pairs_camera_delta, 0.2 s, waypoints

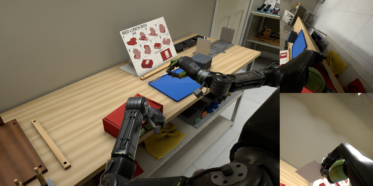R 127 -97 885, -60 10 79, -39 -90 -19, 0, tips 15 33 124, 21 47 124, 4 46 125, -12 47 122, -28 49 110. L 52 161 899, -17 69 70, -83 28 -49, 96, tips 16 13 123, 21 -105 124, 3 -106 126, -12 -107 122, -27 -104 102. Base. Camera 1482, -3 -81 -58

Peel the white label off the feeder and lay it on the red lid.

R: position x=+1 y=+0 z=+0 rotation rx=+0.3 ry=+0.1 rz=+0.1 thumb thumb_x=+1 thumb_y=+3 thumb_z=-1 index index_x=+0 index_y=-2 index_z=+0 middle middle_x=-1 middle_y=+0 middle_z=+0 ring ring_x=+0 ring_y=+0 ring_z=+0 little little_x=+0 little_y=+0 little_z=+0 | L: position x=-7 y=-7 z=+2 rotation rx=+0.1 ry=+0.0 rz=+0.0 thumb thumb_x=-1 thumb_y=-1 thumb_z=+0 index index_x=-1 index_y=+0 index_z=+0 middle middle_x=+1 middle_y=+0 middle_z=-1 little little_x=-2 little_y=-1 little_z=-1 | base forward=+0 left=+1 turn_left=+0.0
